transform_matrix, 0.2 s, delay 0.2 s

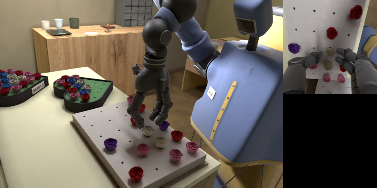R 536 181 878, -1 -1 -100, -93 -36 1, 35, tips 0 -30 176, 15 28 178, -15 28 178. Base. Camera 751 730 1256, -28 -85 -44, -96 28 8
matrix: 0.357 -0.934 -0.009 0.536 -0.934 -0.357 -0.009 0.181 0.005 0.012 -1.000 0.878; gripper: 0.035; thumb: 0.000 -0.030 0.176; index: 0.015 0.028 0.178; middle: -0.015 0.028 0.178
base: 0.000 0.000 0.000

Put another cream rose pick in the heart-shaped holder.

matrix: 0.357 -0.934 -0.019 0.538 -0.934 -0.357 -0.011 0.181 0.003 0.021 -1.000 0.861; gripper: 0.036; thumb: 0.000 -0.029 0.176
